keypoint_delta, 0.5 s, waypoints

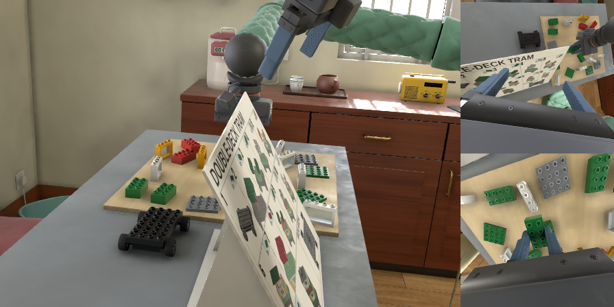R 41 342 1080, 1 100 0, -98 1 19, 30. L 87 93 750, -32 87 38, 54 -16 83, 110. Base. Camera 440, 2 30 95, 100 -5 0

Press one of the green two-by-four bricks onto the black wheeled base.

R394505384484500504509499498 L500499500 B500500500
